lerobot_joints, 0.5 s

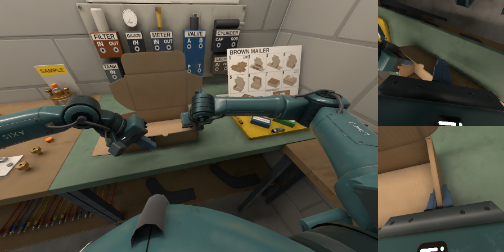R joints 82 39 -88 116 -131 84 -102, 506 -124 29, 56 -3 -83, 0 -100 3, 9. L joints 88 47 -89 120 -86 56 -107, 403 46 58, 9 -55 -83, -1 83 -56, 0. Torso joints 282. Base. Head -13 42. Camera 110 -18 396, 72 -16 -67, -22 -98 0
{"right_j1.pos": 82.4, "right_j2.pos": 38.6, "right_j3.pos": -88.4, "right_j4.pos": 115.7, "right_j5.pos": -130.6, "right_j6.pos": 84.1, "right_j7.pos": -101.6, "right_grip.pos": 8, "left_j1.pos": 88.4, "left_j2.pos": 46.8, "left_j3.pos": -89.4, "left_j4.pos": 119.6, "left_j5.pos": -86.2, "left_j6.pos": 56.2, "left_j7.pos": -106.5, "left_grip.pos": 0, "t1.pos": 281.7, "forward.pos": 0.0, "left.pos": 0.0, "turn_left.pos": 0.0, "pan.pos": -12.6, "tilt.pos": 42.4}

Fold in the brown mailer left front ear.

{"right_j1.pos": 83.1, "right_j2.pos": 37.3, "right_j3.pos": -89.8, "right_j4.pos": 114.5, "right_j5.pos": -129.6, "right_j6.pos": 85.5, "right_j7.pos": -102.3, "right_grip.pos": 0, "left_j1.pos": 87.9, "left_j2.pos": 61.0, "left_j3.pos": -89.0, "left_j4.pos": 111.8, "left_j5.pos": -70.9, "left_j6.pos": 66.7, "left_j7.pos": -133.6, "left_grip.pos": 0, "t1.pos": 282.3, "forward.pos": 0.1, "left.pos": 0.0, "turn_left.pos": 0.0, "pan.pos": -12.6, "tilt.pos": 42.4}
